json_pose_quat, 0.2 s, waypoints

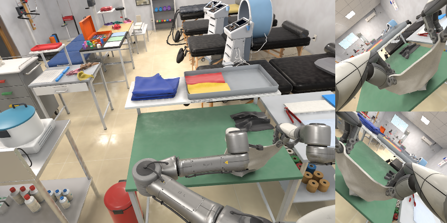R 549 -59 294, 23 3 -97, 96 13 23, 0, tips 17 41 135, 27 55 136, 9 56 137, -11 52 132. L 559 136 295, 23 -6 -97, -95 22 -23, 0, tips 17 -40 135, 26 -55 136, 9 -58 137, -11 -51 132. Base. Camera -148 423 1028, 82 0 -57, -7 -99 -10
{"right": {"position": [0.549, -0.059, 0.294], "rotation": [0.077, 0.656, 0.746, 0.087], "gripper": 0.000, "thumb": [0.017, 0.041, 0.135], "index": [0.027, 0.055, 0.136], "middle": [0.009, 0.056, 0.137], "ring": [-0.011, 0.052, 0.132]}, "left": {"position": [0.559, 0.136, 0.295], "rotation": [0.072, -0.618, 0.777, -0.094], "gripper": 0.000, "thumb": [0.017, -0.040, 0.135], "index": [0.026, -0.055, 0.136], "middle": [0.009, -0.058, 0.137], "ring": [-0.011, -0.051, 0.132]}, "base": [0.000, 0.000, 0.000]}

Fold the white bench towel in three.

{"right": {"position": [0.543, -0.059, 0.326], "rotation": [0.064, 0.657, 0.748, 0.071], "thumb": [0.022, 0.080, 0.116], "index": [0.019, 0.032, 0.125], "middle": [0.006, 0.043, 0.129]}, "left": {"position": [0.554, 0.138, 0.327], "rotation": [0.059, -0.620, 0.779, -0.076], "thumb": [0.022, -0.080, 0.115], "index": [0.019, -0.032, 0.124], "middle": [0.006, -0.043, 0.129], "ring": [-0.011, -0.051, 0.131]}}
